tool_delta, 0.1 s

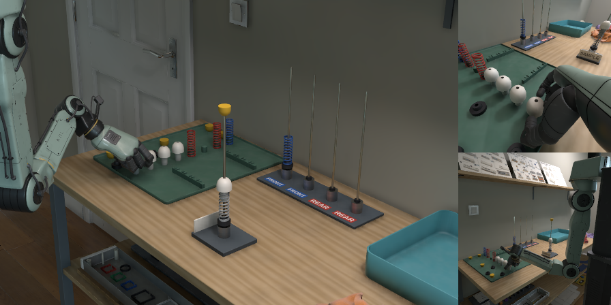R -270 913 1986, 25 86 43, 86 0 -50, 29, tips 22 22 129, 22 90 131, 8 52 90, -13 48 80. Base. Camera 947, 0 40 92, 100 -1 0

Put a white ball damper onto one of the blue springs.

R500500500500500500494t500505500i500495500m500500500r500500500 B500500500
